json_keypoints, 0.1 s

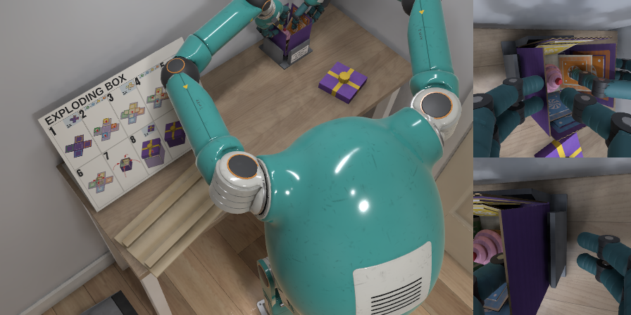R 672 -210 860, 7 31 -95, 34 -90 -27, 48, tips 0 -33 145, 12 32 147, -12 32 146. L 633 -103 921, 33 -44 -84, 15 -85 51, 15, tips 0 16 145, 12 -16 146, -12 -16 147. Base. Camera -392 416 2021, 49 -18 -85, -36 -93 0
{"right": {"points": [664.1, -247.4, 974.1, 660.5, -179.8, 869.3, 683.9, -241.1, 851.1], "thumb": [0.0, -33.1, 145.4], "index": [11.5, 32.2, 146.7], "middle": [-11.5, 32.1, 146.4]}, "left": {"points": [593.3, -50.1, 1021.7, 635.4, -117.9, 930.3, 630.0, -87.8, 912.4], "thumb": [0.0, 16.4, 145.0], "index": [11.5, -16.3, 146.4], "middle": [-11.5, -15.9, 146.7]}, "base": [0.0, 0.0, 0.000]}

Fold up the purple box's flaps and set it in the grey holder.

{"right": {"points": [664.1, -247.3, 971.1, 660.5, -179.7, 866.3, 683.9, -241.1, 848.1], "thumb": [0.0, -32.8, 145.7], "index": [11.5, 32.4, 146.1], "middle": [-11.5, 32.5, 146.3]}, "left": {"points": [593.4, -50.1, 1021.6, 635.4, -118.0, 930.3, 630.0, -87.9, 912.3], "thumb": [0.0, 16.2, 145.0], "index": [11.5, -16.4, 146.3], "middle": [-11.5, -15.7, 146.8]}}
